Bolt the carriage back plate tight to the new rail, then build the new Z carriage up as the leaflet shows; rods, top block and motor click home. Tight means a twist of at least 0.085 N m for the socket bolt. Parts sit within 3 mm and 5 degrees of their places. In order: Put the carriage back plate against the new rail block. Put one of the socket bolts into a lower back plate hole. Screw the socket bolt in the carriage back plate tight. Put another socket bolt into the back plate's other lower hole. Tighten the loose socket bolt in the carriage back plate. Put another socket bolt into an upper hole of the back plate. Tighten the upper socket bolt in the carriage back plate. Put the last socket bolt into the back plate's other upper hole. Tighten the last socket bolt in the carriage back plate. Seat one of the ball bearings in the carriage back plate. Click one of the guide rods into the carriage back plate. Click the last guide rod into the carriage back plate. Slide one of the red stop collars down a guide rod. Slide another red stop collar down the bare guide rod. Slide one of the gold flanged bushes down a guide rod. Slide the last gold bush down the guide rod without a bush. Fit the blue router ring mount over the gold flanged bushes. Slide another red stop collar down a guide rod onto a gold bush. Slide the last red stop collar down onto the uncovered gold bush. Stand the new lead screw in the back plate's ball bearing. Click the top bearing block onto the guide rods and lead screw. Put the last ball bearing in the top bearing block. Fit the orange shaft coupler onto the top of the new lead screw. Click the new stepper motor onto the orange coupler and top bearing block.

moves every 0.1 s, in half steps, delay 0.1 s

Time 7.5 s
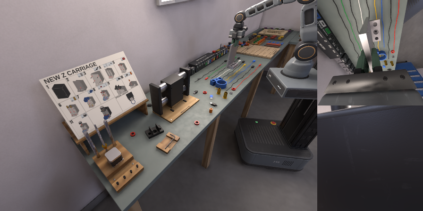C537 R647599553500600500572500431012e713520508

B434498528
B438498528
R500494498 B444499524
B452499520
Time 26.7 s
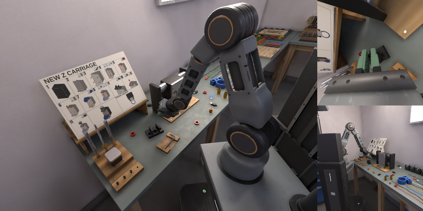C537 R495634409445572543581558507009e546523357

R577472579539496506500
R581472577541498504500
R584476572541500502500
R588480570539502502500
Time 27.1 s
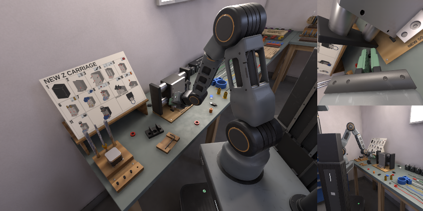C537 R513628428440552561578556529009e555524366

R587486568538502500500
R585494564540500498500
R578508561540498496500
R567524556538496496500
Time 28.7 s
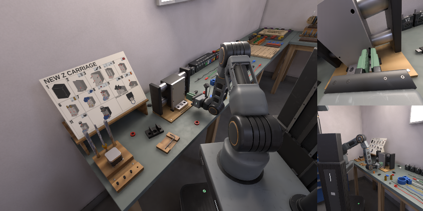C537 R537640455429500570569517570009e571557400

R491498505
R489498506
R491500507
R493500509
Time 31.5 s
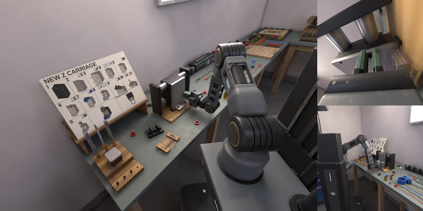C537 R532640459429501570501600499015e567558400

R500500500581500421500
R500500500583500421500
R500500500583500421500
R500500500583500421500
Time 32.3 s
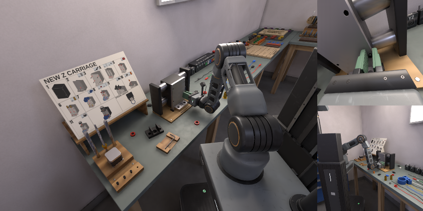C537 R532640459429500570569521569015e567558400

R500500500438500560500
R500500500421500577500
R500500500419500579500
R500500500419500579500
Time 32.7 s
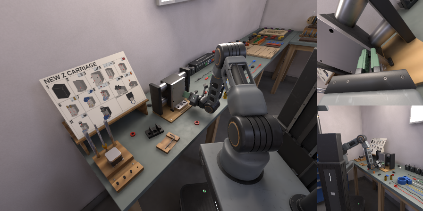C537 R532640459429501570543579543009e567558400

R500500500419500579500
R500500500419500579500
R500500500422500575510
R500500500447500553506
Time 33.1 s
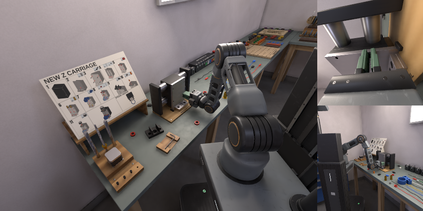C537 R532640459429501570496600495009e567558400

R500500500479500521500
R500500500525500476500
R500500500562500440500
R500500500579500423500
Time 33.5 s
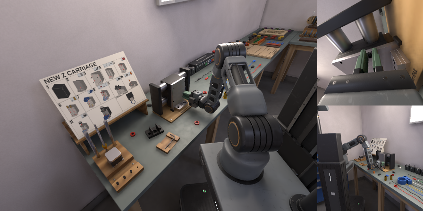C537 R532640459429500570500600500015e567558400

R500500500581500421500
R500500500581500421500
R500500500581500421500
R500500500583500421500
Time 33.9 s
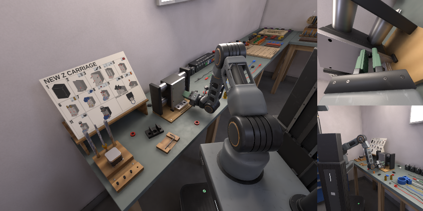C537 R532640459429501570547575547015e567558400

R500498500578500425486
R500500500553500447500
R500500498526500474500
hold
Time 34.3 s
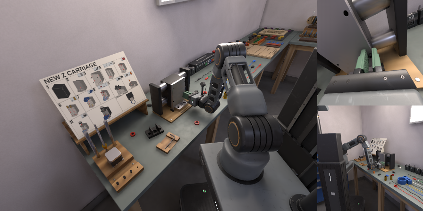C537 R532640459429501570569520569009e567558400

hold
hold
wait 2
R500500500466500531500
R500500500435500565500
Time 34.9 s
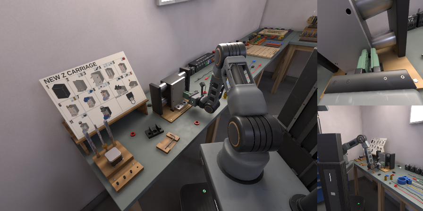C537 R532640459429501570569518570008e567558400

R500500500419500579500
R500500500419500579500
R500500500419500579500
R500500500419500579500
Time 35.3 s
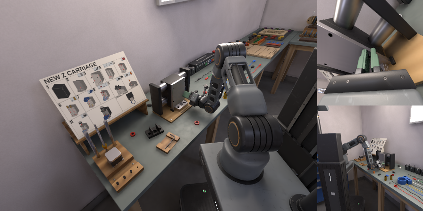C537 R532640459429500570543579543008e567558400

R500500498417500579500
R500500498422500575510
R500500498447500551506
hold
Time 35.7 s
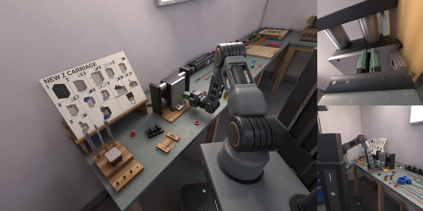C537 R532640459429501570484597483008e567558400

R500500498525500476500
R500500500562500440500
R500500500579500423500
R500500500581500421500
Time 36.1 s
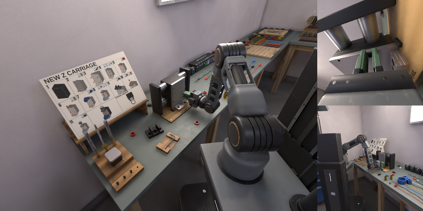C537 R532640459429501570508599507014e567558400

R500500500581500421500
R500500500583498421500
R500498500583498421500
R500500502578500425486
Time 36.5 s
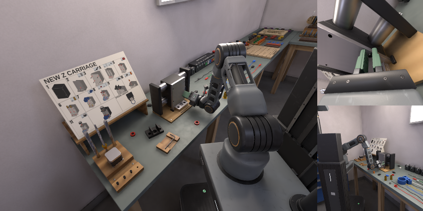C537 R532640459429501570552567552014e567558400

R500500500553500449500
R500500500
R500498500475500524500
R500498500438500560500
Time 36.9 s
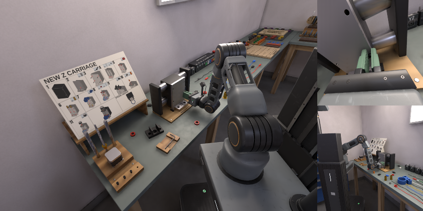C537 R532640459429501570568523569009e567558400

R500498500421500577500
R500500500419500579500
R500500500419500579500
R500500500417500579500
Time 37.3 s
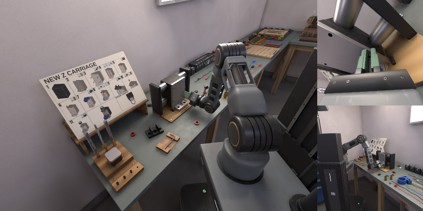C537 R532640459429500570537585537009e567558401

R500500500417500579500
R500500500422500575510
R500500500447500551506
hold
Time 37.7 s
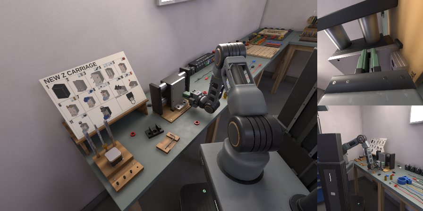C537 R532640459429500570484597483009e567558401

R500500500525500476500
R500500498562500440500
R500500498579500423500
R500500500581500421500
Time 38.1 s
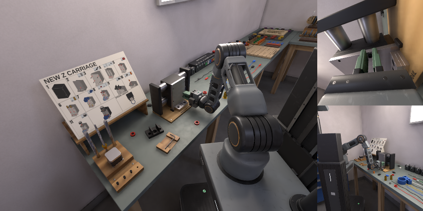C537 R532640459429500570507600507015e567558400

R500500500583500421500
R500500500583500421500
R500500500581500421500
R500500500578500425485
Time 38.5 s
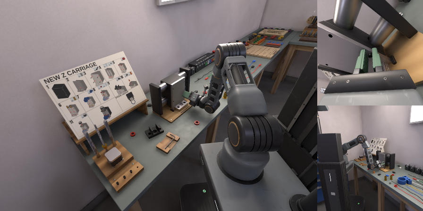C537 R532640459429500570552567553015e567558401

R500500500553500447500
R500500500526500474500
hold
hold
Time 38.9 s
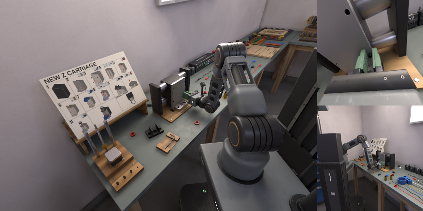C537 R532640459429501570569518570009e567558400

hold
hold
hold
R500500500466500531500
R500500500435500565500
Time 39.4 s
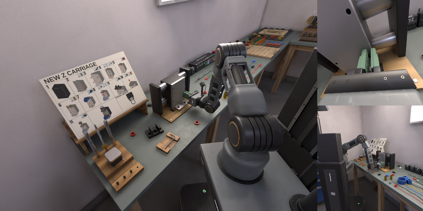C537 R532640459429501570569518570008e567558400

R500500500421500579500
R500500500419500579500
R500500500417500579500
R500500500417500579500
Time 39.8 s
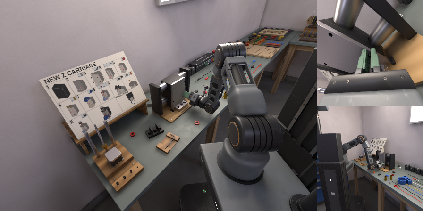C537 R532640459429500570543579543008e567558401

R500500500417500579500
R500500500422500575510
R500500500447500551506
R500500500481500519500
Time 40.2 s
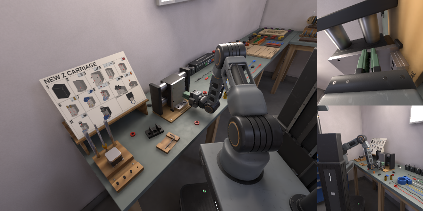C537 R532640459429500570484597483008e567558401

R500500500525500476500
R500500500560500440500
R500500500577500423500
R500500498583500421500
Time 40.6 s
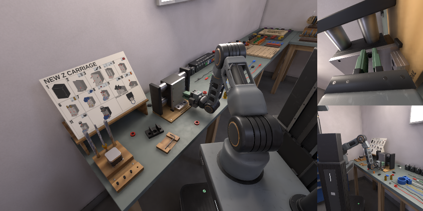C537 R532640459429500570500600499014e567558400

R500500500583500421500
R500500500581500421500
R500500500583500421500
R500500500578500425486
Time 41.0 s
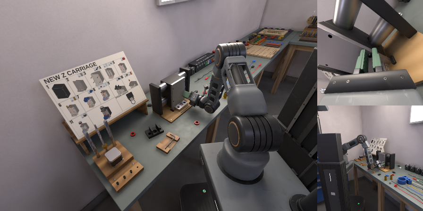C537 R532640459429501570552568552014e567558400

R500500500553500447500
R500498500521500479500
R500498500475500524500
R500500500438500560500
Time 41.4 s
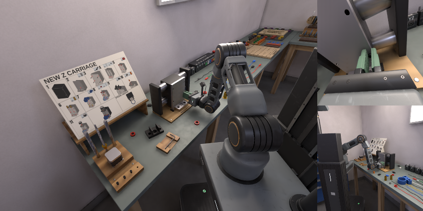C537 R532640459429501570568523569009e567558400

R500500500421500577500
R500500500419500579500
R500500500419500579500
R500500500417500579500
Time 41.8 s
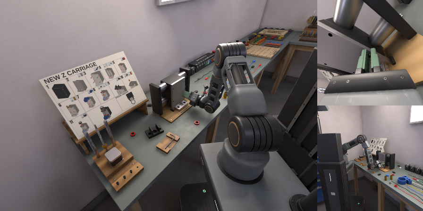C537 R532640459429501570543579543009e567558400

R500500500417500579500
R500500500422500575510
R500500500447500551506
hold
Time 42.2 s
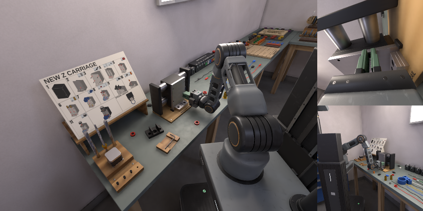C537 R532640459429500570489599488009e567558400

R500500500525500476500
R500500500562500440500
R500500500579500423500
R500500500581500421500
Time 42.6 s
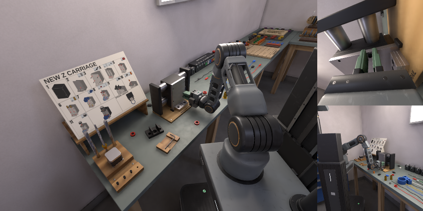C537 R532640459429501570507599507015e567558400

R500500498583500421500
R500500498583500421500
R500500500581500421500
R500500500576500426485
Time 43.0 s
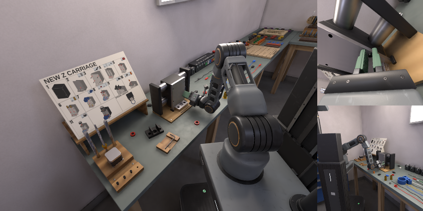C537 R532640459429501570557559557015e567558400

R500498500553500449500
R500500500527500476500
R500500500509500491500
hold
